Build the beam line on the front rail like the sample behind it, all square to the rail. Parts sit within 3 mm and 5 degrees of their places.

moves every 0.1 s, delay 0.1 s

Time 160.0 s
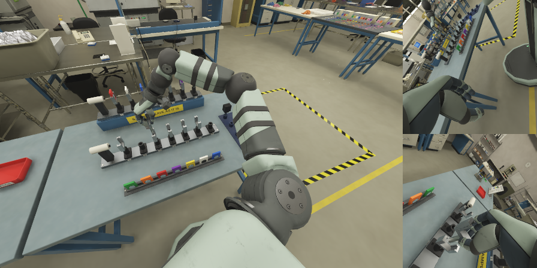C551 R440600348501600499405501470012t513527604i517552605m503551605r490549602e525555339 L387610179499599487480487403030t513482604i517440605m503440605r489439603e413516192 E459550

R458522495501486501500
R474527497500489501500
R488525499500492501500
R498519500500495500500t499509497m500496498
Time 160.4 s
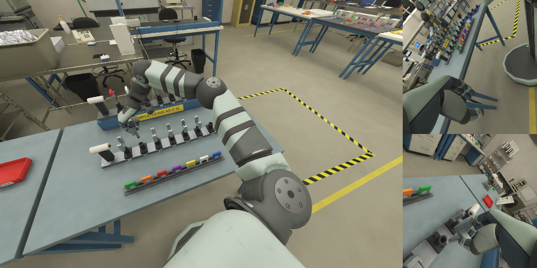C551 R427610347500600500411500454012t513527604i517552605m503551605r490549602e509558335 L388611180499599488480488403030t513482604i517440605m503440605r489439603e414516192 E459550

R502510500
R502505499
R502503499
R501502499
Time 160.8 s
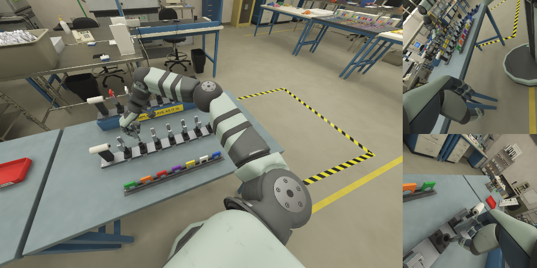C551 R427614347500600500412501452012t513527604i517552605m503550605r490549602e508559335 L387610179499599488480488403030t513482604i517440605m503440605r489439603e413516192 E459550

R502501500
hold
hold
hold
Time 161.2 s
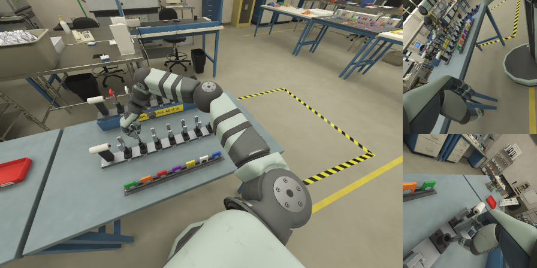C551 R427614347500600500412500453012t513527604i517552605m503550605r490549602e508559335 L387610179499599488480488403030t513482604i517440605m503440605r489439603e413516192 E459550

hold
hold
R503499499
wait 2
R502499500
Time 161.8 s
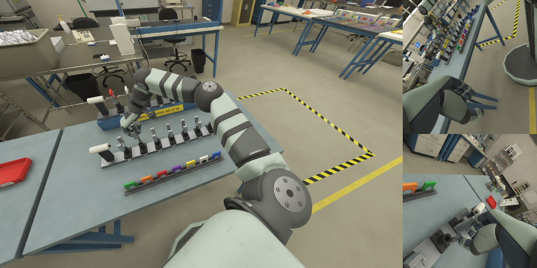C551 R427614347500600500412500453012t513527604i517552605m503550605r490549602e508559335 L387610179499599488480488403030t513482604i517440605m503440605r489439603e413516192 E459550

hold
R502500499
R501502496
R501505493e500508502
R502507494500499501500
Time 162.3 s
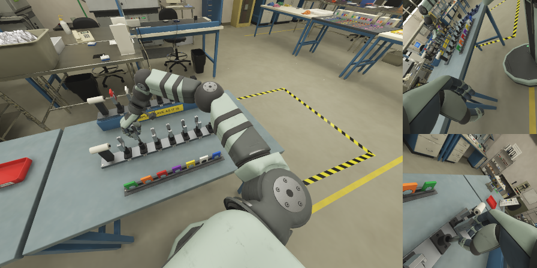C551 R427616346500600500412500453012t513527604i517552605m503550605r490549602e509561336 L387611179499599488480488403030t513482604i517440605m503440605r489439603e413516192 E459550

R502507498
R502507500
R501506500
R501504499
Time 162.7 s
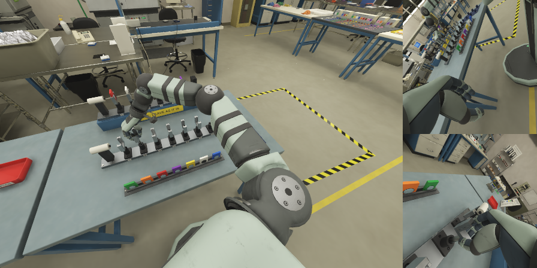C551 R427619345500600500412500452012t513527604i517552605m503550605r490549602e509563336 L387611179499599488480488403030t513482604i517440605m503440605r489439603e413516192 E459550

hold
hold
R502499500
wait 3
R502507500499499500500
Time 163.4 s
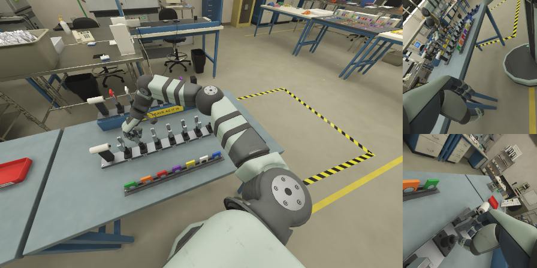C551 R427620345500600500412500452012t513527604i517552605m503550605r490549602e509564336 L387611179499599488480488403030t513482604i517440605m503440605r489439603e413516192 E459550

R502515500499499499500
R502516499
R502512499500499500500t499507498i500496499m501498499
R502507499t500502500i500499500m500499500r500499500
